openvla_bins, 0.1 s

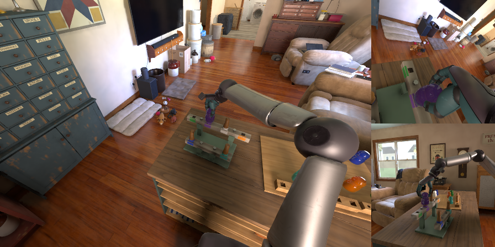R 136 -65 807, 2 72 69, -22 -67 71, 39, tips 15 20 124, 24 73 125, 6 75 125, -10 40 63, -21 40 57. Base. Camera 735, 0 -73 -69

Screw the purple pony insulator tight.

128 128 128 130 157 156 65 128 126 130 128 129 129 129 129 129 128 128 128 128 128 127 128 128 128
